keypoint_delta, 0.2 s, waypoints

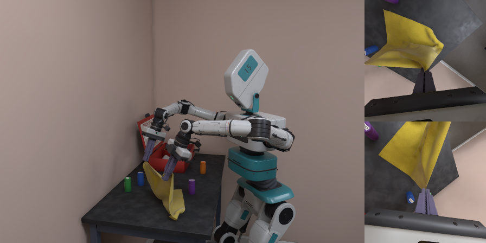R -198 476 1387, -31 92 -22, -72 -38 -57, 1. L -75 477 1130, -40 91 1, 50 23 -84, 2. Base. Camera 669, 0 19 98, 100 0 0

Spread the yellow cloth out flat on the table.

R472539488492497495499500501 L473538485494498501499500493 B500500500
